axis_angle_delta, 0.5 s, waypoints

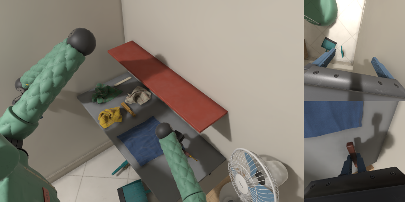R 815 -81 50, 42 -25 -87, 90 23 37, 15. L 253 606 101, 0 0 -100, 0 100 0, 110. Base. Camera 285 -556 1164, 39 57 -72, 82 -57 0

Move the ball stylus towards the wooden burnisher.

right position: -7.2 9.0 0.8; rotation: -0.21 0.18 0.96 34.7; gripper: 0.0
left position: 0.0 0.0 0.0; rotation: 0.75 -0.63 0.19 0.1
base: 0.0 0.0 0.0
